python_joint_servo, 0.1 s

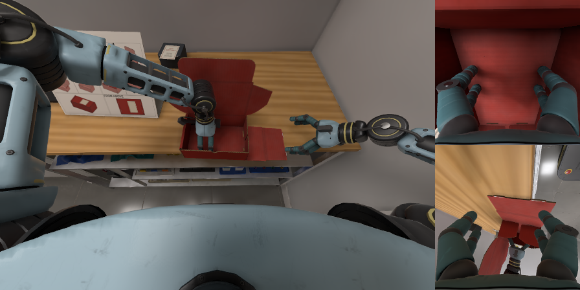R joints 54 103 -80 127 -55 33 4, 383 -279 907, 37 60 -70, -93 25 -28, 99, tips 18 -57 131, 19 58 131, -19 57 131, -19 -57 131. L joints 109 15 -126 105 -78 57 77, 400 36 856, 0 0 -100, 100 -7 0, 96, tips 19 57 131, 19 -56 131, -19 -56 131, -19 57 131. Torso joints 678. Base. Head 0 63. Camera 112 -2 1359, 46 0 -89, -1 -100 0
right.servo_j([0.941, 1.805, -1.389, 2.221, -0.967, 0.573, 0.079])
right.gripper.move(0.099)
right.move_thumb(0.018, -0.057, 0.131)
right.move_index(0.019, 0.058, 0.131)
right.move_middle(-0.019, 0.057, 0.131)
right.move_ring(-0.019, -0.057, 0.131)
left.servo_j([1.896, 0.269, -2.195, 1.836, -1.363, 0.987, 1.336])
left.gripper.move(0.096)
left.move_thumb(0.019, 0.057, 0.131)
left.move_index(0.019, -0.056, 0.131)
left.move_middle(-0.019, -0.056, 0.131)
left.move_ring(-0.019, 0.057, 0.131)
torso.move(0.678)
base.move(0.000, 0.000, 0.000)
head.move(-0.006, 1.095)

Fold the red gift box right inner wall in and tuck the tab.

right.servo_j([0.936, 1.788, -1.495, 2.168, -0.880, 0.484, -0.128])
right.gripper.move(0.082)
right.move_thumb(0.018, -0.052, 0.132)
right.move_index(0.019, 0.051, 0.132)
right.move_middle(-0.019, 0.050, 0.132)
right.move_ring(-0.019, -0.050, 0.132)
left.servo_j([1.879, 0.260, -2.204, 1.823, -1.369, 0.978, 1.340])
left.move_thumb(0.018, 0.056, 0.131)
left.move_middle(-0.019, -0.055, 0.132)
left.move_ring(-0.019, 0.056, 0.132)
torso.move(0.677)
head.move(-0.005, 1.093)
